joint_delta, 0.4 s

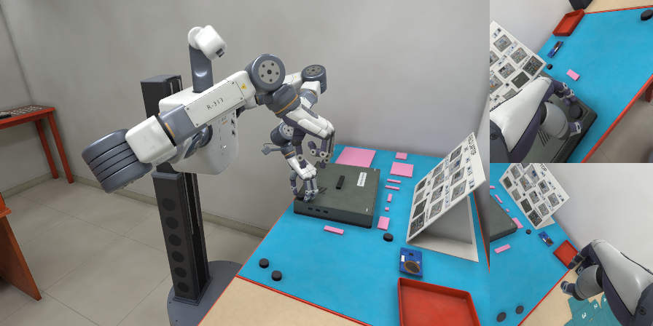R joints 148 77 -117 116 97 -79 29, 460 -339 337, 0 0 -100, 98 18 0, 15, tips 15 25 125, 15 68 125, 6 43 74, -10 41 66, -22 39 60. L joints 104 19 -117 130 45 -62 96, 396 -29 69, -1 -1 -100, -85 53 0, 37, tips 15 -21 124, 24 -73 126, 6 -73 125, -10 -40 62, -21 -39 58. Torso joints 630. Base. Camera 520 -978 628, -30 86 -41, 95 30 -5

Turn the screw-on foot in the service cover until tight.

R500500500500500500500499t500501500i500500500m500500500r500500500l500500500 L441353576419662151908499t500500500i500500500m500501500r500499504l501501501 B500500500
